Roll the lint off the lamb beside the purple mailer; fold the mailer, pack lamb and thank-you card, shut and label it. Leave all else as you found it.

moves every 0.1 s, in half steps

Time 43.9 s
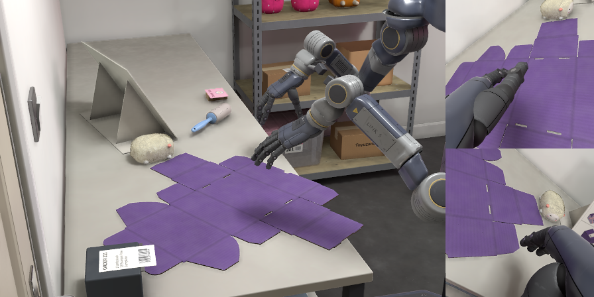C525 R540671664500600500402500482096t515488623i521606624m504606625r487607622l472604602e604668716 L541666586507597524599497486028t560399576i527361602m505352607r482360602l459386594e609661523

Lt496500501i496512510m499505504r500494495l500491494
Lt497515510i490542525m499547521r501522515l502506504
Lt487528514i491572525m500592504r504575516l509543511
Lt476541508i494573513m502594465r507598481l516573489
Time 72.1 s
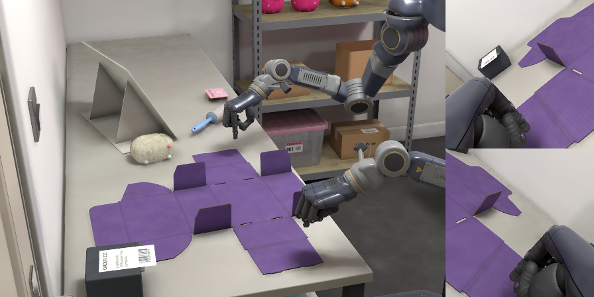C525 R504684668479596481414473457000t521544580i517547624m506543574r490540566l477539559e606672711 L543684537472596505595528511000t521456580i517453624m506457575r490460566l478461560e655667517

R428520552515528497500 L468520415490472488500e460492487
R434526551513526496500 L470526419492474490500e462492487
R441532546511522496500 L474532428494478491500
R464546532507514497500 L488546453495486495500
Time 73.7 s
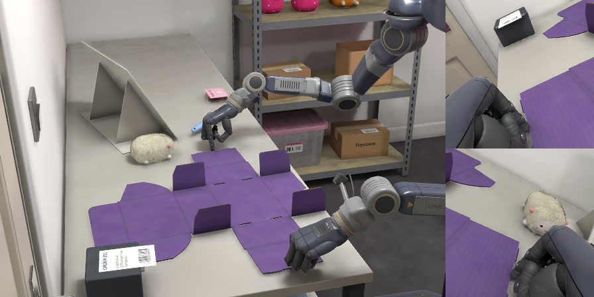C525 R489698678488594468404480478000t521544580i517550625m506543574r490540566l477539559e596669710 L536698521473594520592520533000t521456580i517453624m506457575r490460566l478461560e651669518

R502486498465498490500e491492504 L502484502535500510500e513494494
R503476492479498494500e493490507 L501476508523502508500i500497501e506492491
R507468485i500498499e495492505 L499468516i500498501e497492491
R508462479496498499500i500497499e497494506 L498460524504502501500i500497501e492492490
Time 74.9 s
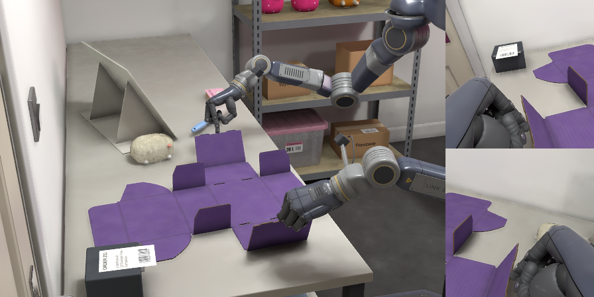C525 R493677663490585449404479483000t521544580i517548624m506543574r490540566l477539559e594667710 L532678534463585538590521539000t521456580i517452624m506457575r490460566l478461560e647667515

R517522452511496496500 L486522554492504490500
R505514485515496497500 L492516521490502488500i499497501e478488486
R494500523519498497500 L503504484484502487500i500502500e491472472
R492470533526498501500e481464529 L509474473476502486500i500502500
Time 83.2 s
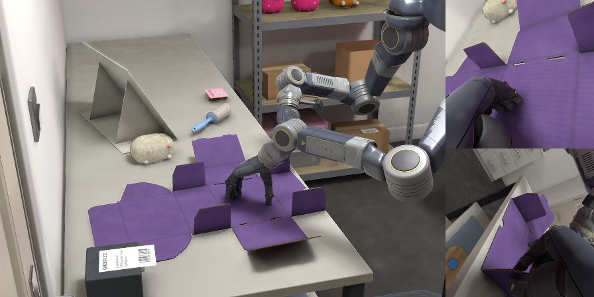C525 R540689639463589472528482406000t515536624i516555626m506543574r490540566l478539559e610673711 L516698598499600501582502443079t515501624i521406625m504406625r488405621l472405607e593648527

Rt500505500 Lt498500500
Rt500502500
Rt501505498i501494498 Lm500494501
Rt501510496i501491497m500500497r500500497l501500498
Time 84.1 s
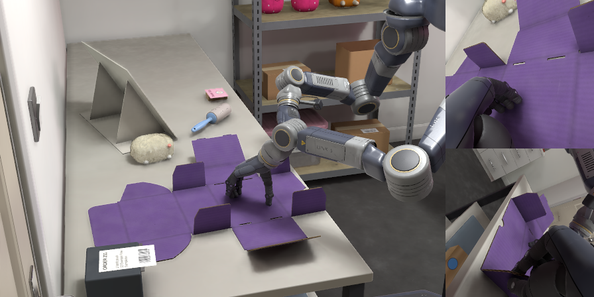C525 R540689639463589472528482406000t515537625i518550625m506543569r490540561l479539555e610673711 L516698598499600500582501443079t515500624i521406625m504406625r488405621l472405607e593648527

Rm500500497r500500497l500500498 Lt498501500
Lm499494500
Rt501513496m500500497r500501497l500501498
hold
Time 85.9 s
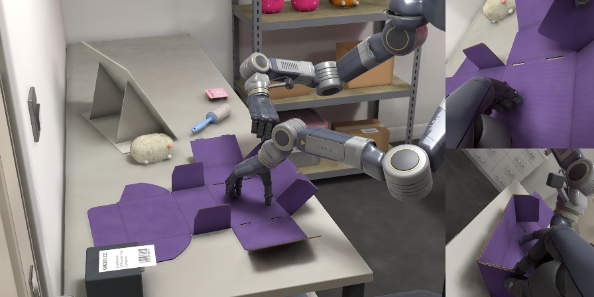C525 R525679634491597479529483406000t519536625i518549625m506545563r490542556l478542551e579655709 L516698598499600500582501443080t515500625i521406625m503404626r488405621l472405607e593648527

R444498482508496479500t497514495i500494497r500501499e432448459 Lt500488501i500507501m501504500
R446504484507498481500e439452453 Lt501482500i499509501m501506500
R454510486505498485500e452462451 Lt501479500i499509500m500507500
R462512487502498486500 Lt501480500m500506500
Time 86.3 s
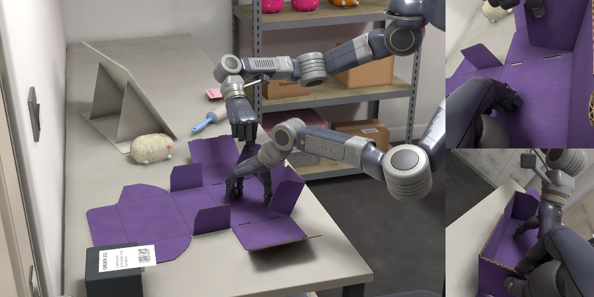C525 R515678630507598484528483406000t520536625i517549625m506545563r490543556l478542551e565645699 L516698597499600500582500443070t515495625i520411626m504408625r488405621l472405607e593648527

R469516492504498489500t495515495 Lt501488500i500504500
R477516494503498492500 Lt501495500i500499500m500499500
R486512498 Lt501500500i501497500
Lt500503500i501495500m500498500
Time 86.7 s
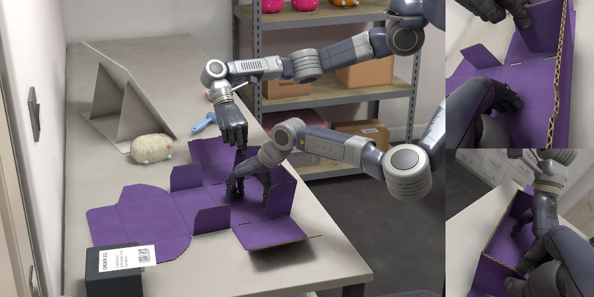C525 R510680629514598486529483406000t520536625i517549625m506545563r490543555l478542551e560640692 L516698597500600500582500442064t515491625i520414626m504409625r488405621l472405607e593648527

Rt493515495 Lt500504500m500498500
Lt500505500i500494500m500498500
Lt500506499
hold
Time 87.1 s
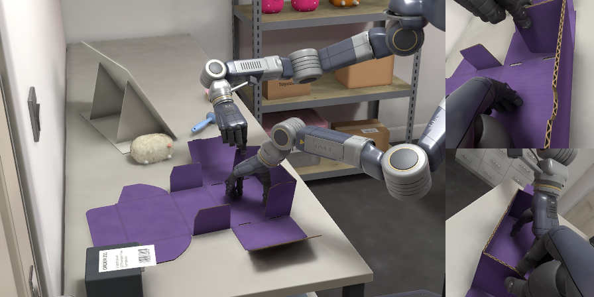C525 R510680629514598486529483406000t520536625i517549625m506545563r490543555l478542551e560640692 L516698598500600500582500442069t514492625i521409626m504408625r488405621l472405607e592648527

Rt495509497i501495498 Lt501506499i500498499m500499500
Rt499502500i500499500 Lt501506500
Rt500499500i500501500
Rt500498500i499503501 Li500499500
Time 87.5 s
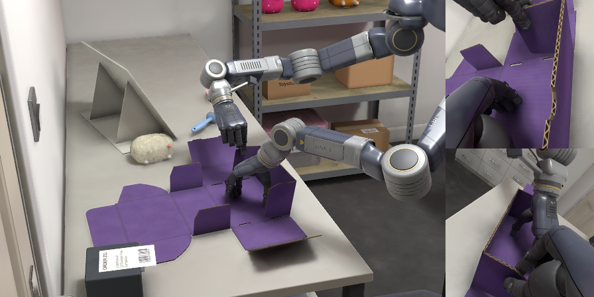C525 R510680629513598486529483406000t520535625i517550625m506545563r490543555l478542551e560640692 L516698598500600500582500442070t515493624i521407625m504408625r488405621l472405607e592648527

Rt500497499i499504501
Rt499495499i499507501m500500501r500499501l500500501 Lt500506500
Rt497487500i498519501m500499505r500498504l500498504
Rt496491500m500498507r500497505l500499503
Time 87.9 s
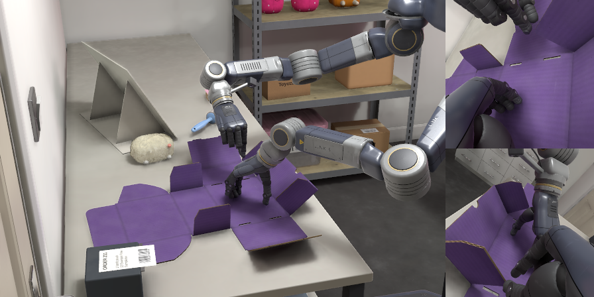C525 R510681629513598486529483406003t520531624i516553626m506545563r490543556l478542551e561641692 L515698598500600500582500442071t515493625i521407625m504408625r488405621l472405607e592648527

Rt497497500i499512499m500498508r500499506l501498505
Rt498502500i500503499m500498504r500499504l500500503
R502500498t499503500i500499499m500499503l500500503
Rm500500502r500500502l500500502
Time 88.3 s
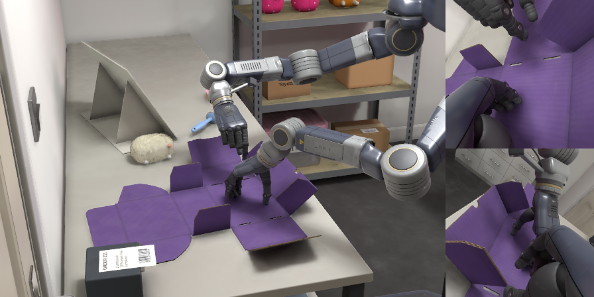C525 R510681629513598486529483406014t516526625i515567626m507542571r490540563l478540557e561641692 L515698598500600500582500442071t515493625i521407625m504408625r488405621l472405607e592648527

Rt499501500r500500502
Rm500501502r500500502
R500490498r500500502l501500501
R494462497499500504500
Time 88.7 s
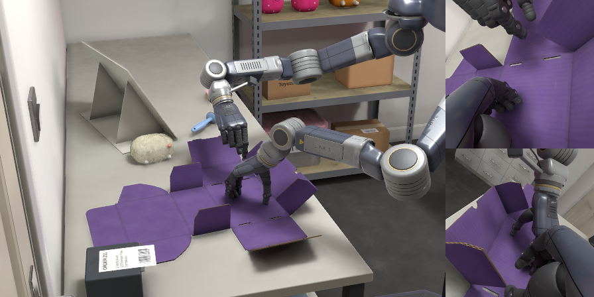C525 R510680629513598486528483406013t515527624i515567625m507543574r490540565l478540558e561640692 L515698598500600500582500442071t515493625i521407625m504408625r488405621l472405607e592648527

R485444493496502511500
R471456491495504519500l500499501
R458478486491504525500
R451492481490504531500
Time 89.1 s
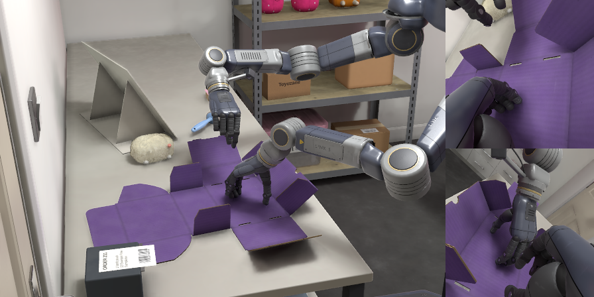C525 R503671627500598481529482406013t515527624i515567625m507543574r490540566l479539559e559637692 L516698598500600500582500442071t514493625i521407625m504408625r488405621l472405607e592648527

R446498482490504533500e501500496
R446502482490504535500e500502498
R446502482490506535500
R447504480490506535500
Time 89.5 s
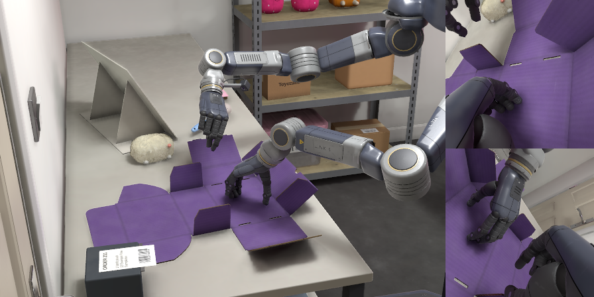C525 R488671622471592474530483406013t515527624i515567625m507543574r490540566l479539559e560638692 L515698598500600500582500442071t514493625i521407625m504408625r488405621l472405607e592648527

R446506482490504533500
R446516482491504529500
R446526484492504523500
R450542487495502515500
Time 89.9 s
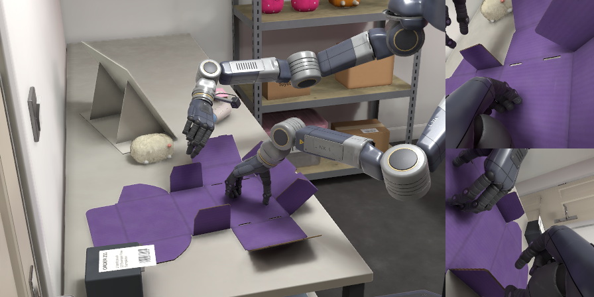C525 R476675619454584469531482407013t515527624i515567625m507543574r490540566l479539559e559641686 L515698598500600500582500442071t514493625i521407625m504408625r488405621l472405607e592648527

R453550488
R464546487499500504500
R480536488
R495520495
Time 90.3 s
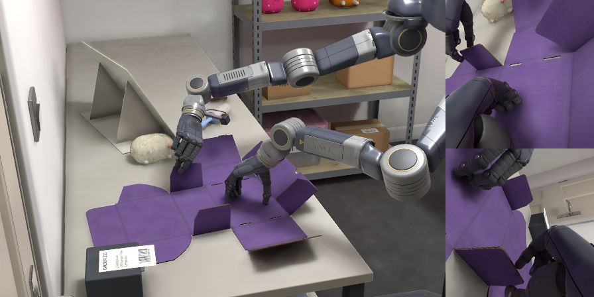C525 R468685617451581468532482407013t515527624i515567625m507543574r490540566l479539559e555634671 L515698598500600500582500442071t515493625i521407625m504408625r488405621l472405607e592648527

R502504498
hold
R504498501500502500500
hold
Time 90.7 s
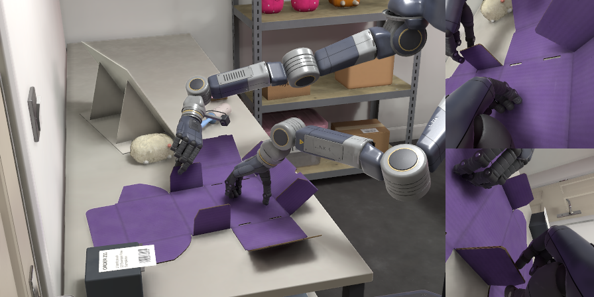C525 R467685617451581469531482407013t515527624i515567625m507543574r490540566l479539559e555634670 L515698598500600500582500442071t515493625i521407625m504408625r488405621l472405607e592648527

hold
hold
B500498501
R506498501 L507516495500502500500 B500496503
R508498503500502500500 L507516495 B500494506
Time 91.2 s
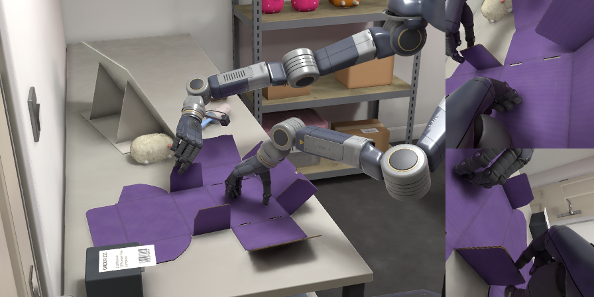C525 R467685616451581469531483407013t515527624i515567625m507543574r490540566l479539559e555635671 L515698598500600500582500442071t515493625i521407625m504408625r488405621l472405607e593648528

R507500505500504500500 L507516495500504500500 B501492507
R507500505500504500500 B501490509
R507500505500504500500 L507516493502504500500 B501488510
R507498506500506500500 L507516493502504500500 B500487512
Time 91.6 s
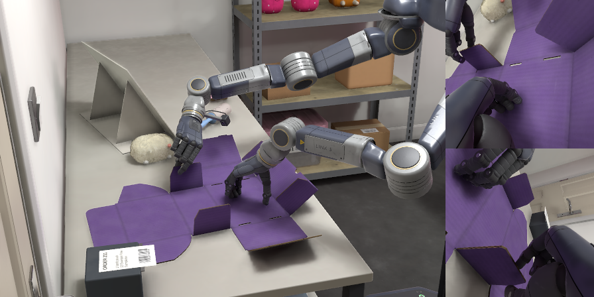C525 R467685617451581469531483406013t515527624i515567625m507543574r490540566l479539559e554639678 L515698598500600500582500442071t515493625i521407625m504408625r488405621l472405607e594648530

R509498504500506500500 L508516493500506500500 B500486512
R509498506500504500500 L508516493500506500500 B501485513
R509500506500504500500 L508516494500506500500 B501485514
R507500506500506500500 L508516494500506500500 B501485514
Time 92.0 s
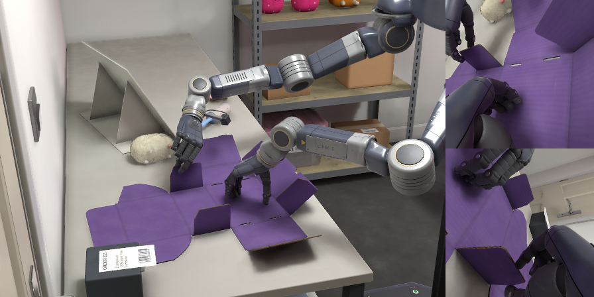C525 R468685617451581469531483407013t515527624i515567625m507543574r490540566l479539559e552643685 L515698598500600500581500442071t515494625i521407625m504408625r488405621l472405607e597648533

R507500504500506500500e505506520 L508516492500504500500 B501485513
R507498504500506500500 L508516492500504500500 B501485512
R505500505 L508516494502506501500 B500487512
R507500504500504500500 L508516494 B500488511
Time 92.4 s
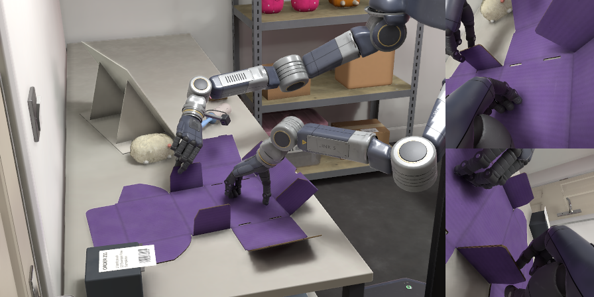C525 R467685617451582469531483406013t515527624i515567625m507543574r490540566l479539559e549645691 L515698598500600500582500442072t514495625i521407625m504408625r488405621l472405607e600648537

L508516494500504500500 B501489510
R506498502500504500500 L508516494500504500500 B501491508
R504500501 B500494506
R504500499 B500496504
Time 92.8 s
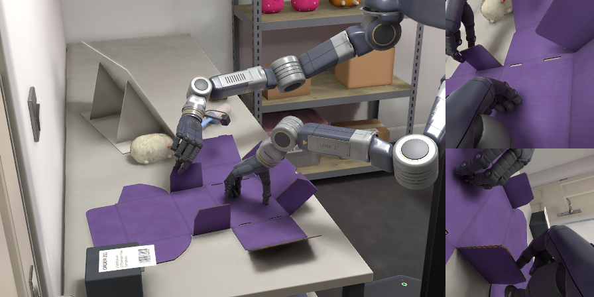C525 R467685617451582469530482406013t515527624i515567625m507543574r490540566l479539559e548647695 L515698598500600500582500442072t514495625i521407625m504409625r488405621l472405607e601648539

L508514494500502500500 B500497502
hold
hold
hold
hold
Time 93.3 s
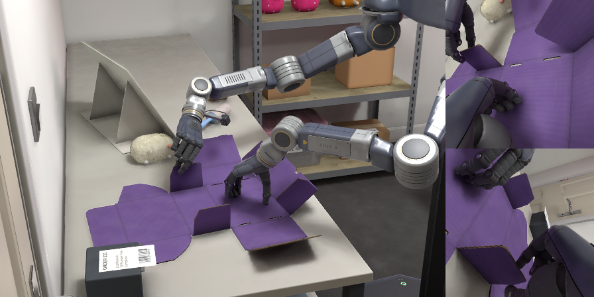C525 R468685617451582469531482406013t515527624i515567625m507543574r490540566l479539559e547647695 L515698598500600500581500442072t514495625i521407625m504408625r488405621l472405607e601648540

R497506495 L503500499
R492516491
R491518489 L500500500t501503500i500499500m500498501
R493514489
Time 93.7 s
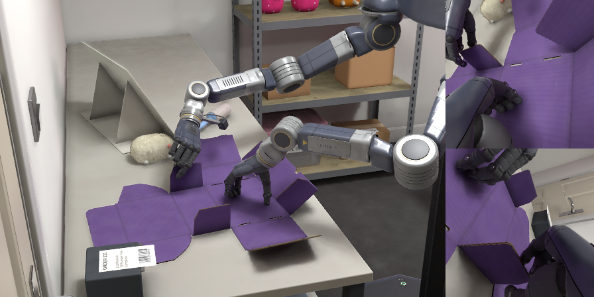C525 R466688615452582469531482407013t515527624i515567625m507543574r490540566l479539559e547646692 L515698598500600500581500442077t515499625i521407625m504408625r488405621l472405607e601648540

R497508495 Lm500497501
R502502501502500501500 Lt500501500
hold
Lm499497500
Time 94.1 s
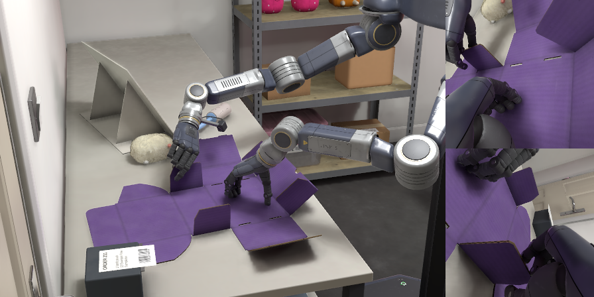C525 R465689615451582469531483406013t515527624i515567625m507543573r490540566l479539559e547646690 L515698598499600500581500442079t515501625i521406625m504407625r488405621l472405607e601648540

Rt500505500i500496500
Ri500495500
Rt500505500i500495500 Lm500497500
Rt500505500i501494500
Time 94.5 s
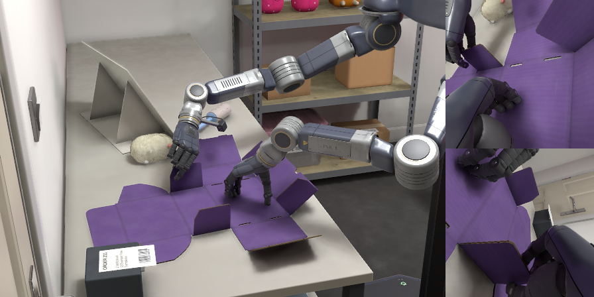C525 R465689615451582469531483406006t515532625i515562626m507543573r490540566l479539559e547645690 L515698598499600500581500442080t515501625i521406625m504406625r488405621l472405607e601648540

Rt500505500i501494500
Rt500505500i501494500
Rt500505500i501494500
Rt499500500i501494500
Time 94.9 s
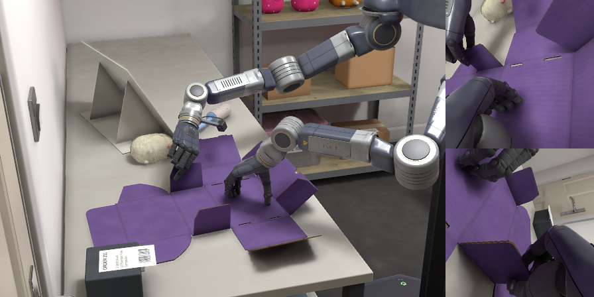C525 R465689615451582469531483406000t515536625i517555626m507543574r490540566l479539559e546645690 L515698598499600500581500442080t515501625i521406625m504405625r488405621l472405607e601648540

Rt500501500
Rt500506498i500495498
Rt501513495i501491495m500500497r500500497l500501498
Rt502519492i503485492l501500497
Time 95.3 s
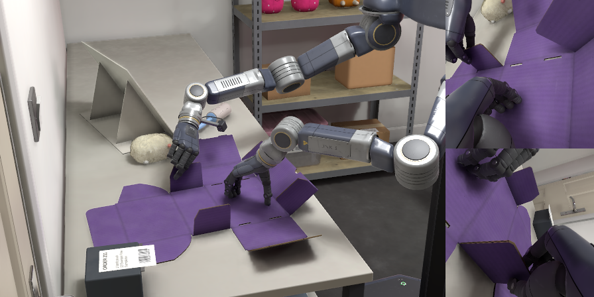C525 R465689615451582469531483406000t515537624i517551625m507544573r490540565l479539559e546645690 L515698598499600500581500442080t515501625i521406625m504405625r488405621l472405607e601648540

Rt502519493m500500497l501501497
Rm500500497r500500497l501501498
Rt500516494i497485493m500500497l501500498
Rm500500497r500500497l500500498
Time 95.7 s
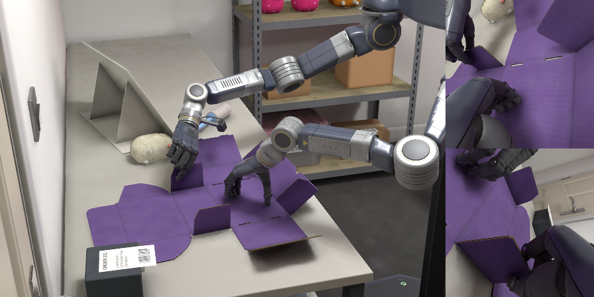C525 R465689615451582469531483406000t517539624i524551625m507544568r490540561l479540555e546645690 L515698598499600500581500442080t515501625i521406625m504405625r488405621l472405607e601648540

Rt500516494i496484492m500500497r500500497l500500498 Lm500499501
R504502501
Rt501516494i498484492m500500497r500501497l500501498
Rt503513495i502487494m500500497l500501498
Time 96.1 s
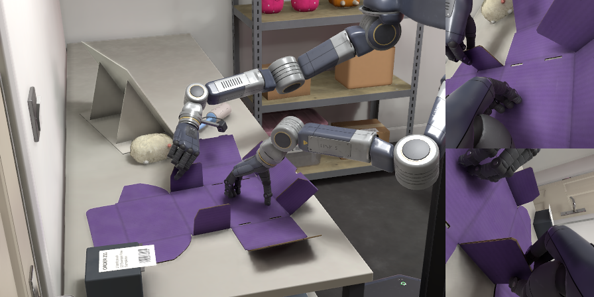C525 R465690615451582469531483406000t515539624i517552625m507544565r491541558l479541553e547646690 L515698598499600500581501442081t515501625i521406625m504404626r488405621l472405607e601648540

Rt503508498i501493497 Lm500501500
Rt503506499i500494498m500501498r499501499l500501498
hold
R504496499t503507498r499501499
R509492499t503509496i502491496r500502499 Lm500501500
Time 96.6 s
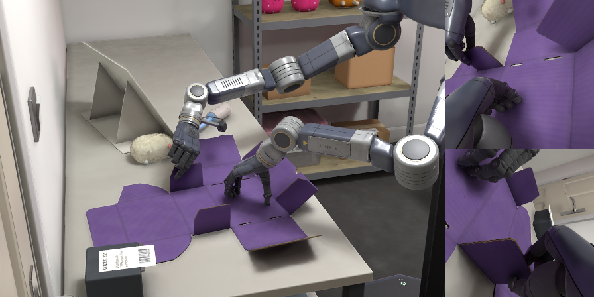C525 R465689615451582469531483406000t515539624i517552625m507545563r490542556l478542551e547646690 L515698598499600500581501442081t515501625i521406625m504405625r488405621l472405607e601648540

R513486500t502507497i501493497
R518480504t503506498 Lm500501500
R523474507i501494498 L504500499
R529470507t503507498
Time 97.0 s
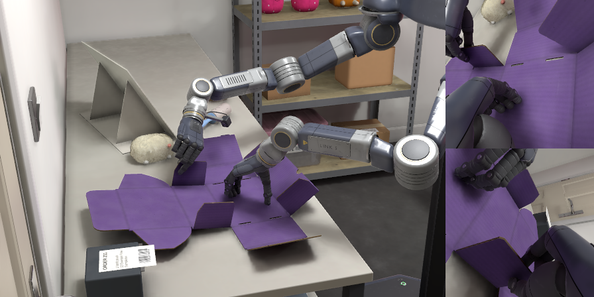C525 R469685616451582469531483406000t515538624i517552625m507545563r490543556l478542551e548647695 L515697598499600500581501442080t515501625i521406625m505406625r488405621l472405607e601648540

R537470510499500502500t503509497i501493497
R541472511499500504500t503511496i501491496
R544476512498500506500t503513495i502489495e521518545
R548482514495502509500t503515495i502488495e526522549 Lm498497501
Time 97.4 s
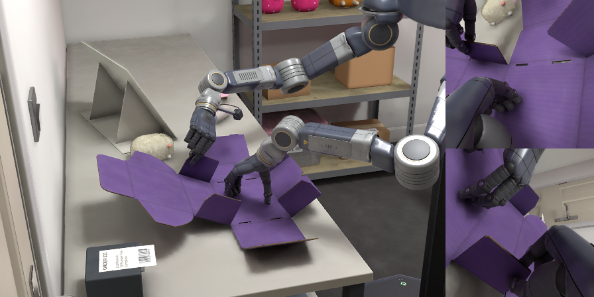C525 R477680618448579469531484406000t515538624i517552625m507545563r490543556l478542551e552651704 L515697598499600500581501442078t515501625i521406625m505409624r488405621l472405607e602648540

R552488515495502509500t504516494i503486494e534530545
R554492516497500510500t504517494i503485493e538532538 Lm498495501
R551498512496500511500e538532531 Lm499494502
R547504511497502510500t501517494i498484492 Lm499494501
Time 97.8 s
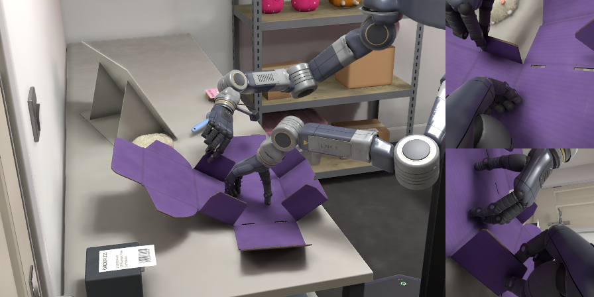C525 R487680622441574467531483406000t521537624i527550625m507545563r490543556l478542551e560658714 L515697598499600500581501442080t515501625i521406625m504407626r488405621l472405607e602648540

R543506510498500508500 Lm499495501
R535506509498500508500 Lm499496500
R525506506498500506500
R520506504499500504500 Lm500497500
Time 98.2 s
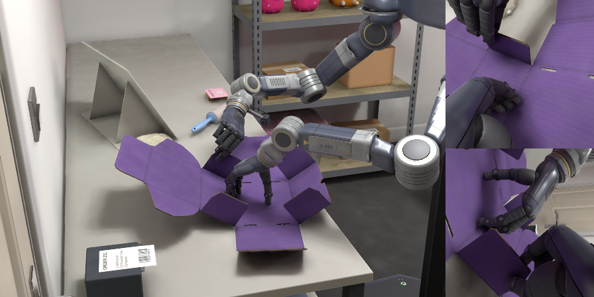C525 R493681624437570467531483406000t516538624i519552625m507545563r490543556l478542551e568664717 L515698598499600500581501442080t515501625i521406625m503406626r488407621l472405607e601648540

R515506501 Lr499497500
R509506499t503517493
Lm500496500r498496501
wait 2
L518490491498508499500m501497500r498495500
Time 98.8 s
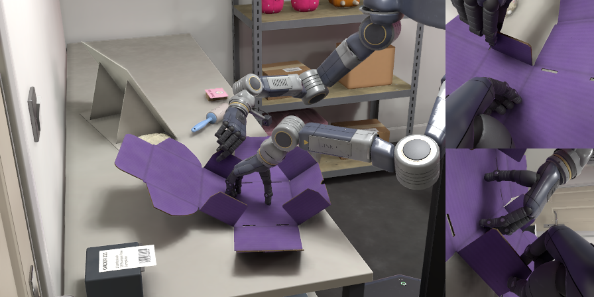C525 R494681624436569467530483406000t516538624i519552625m507545563r490543556l478542551e569665718 L515697598499600500581501442080t515501625i521406625m503405626r488408622l472405607e601648540

L533482483499518497500r497494500
L538484479501526498500m501500500r499497499
L537492478501530498500r501501499
L532500481501528498500m500502500r501503500
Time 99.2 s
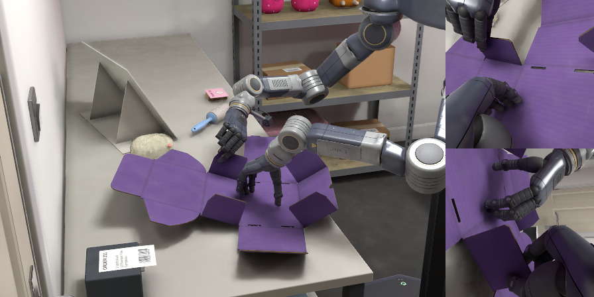C525 R495682624437570466531483406000t518539624i519552625m507545563r490543556l478542551e570666718 L523695593500600500568500426081t515501625i521406625m505403626r487403621l472405607e606648536

L525506483501522498500m499502500r501502500
L514514490500512500500
L505520497500504500500e502502501
R498498499 L502518501m500501500
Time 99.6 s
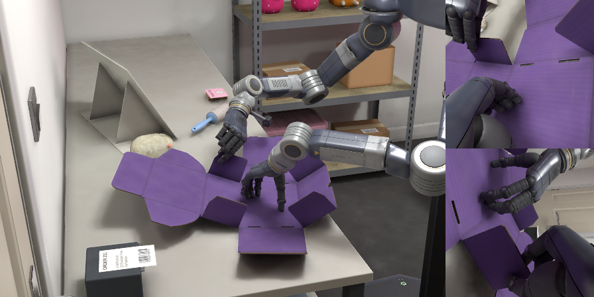C525 R495682624437570466531483406000t519539624i519552625m507545563r490543556l478542551e570665717 L525698592499600500561501421081t515501625i521406625m503404625r487405622l472405607e609649535

R492496499 L499510502499496497500m501502500
R482494498500500500500 L496508505499492497500
R476494496 L494508506499490497500
R471494493501500498500 L491508508499488497500m502503501
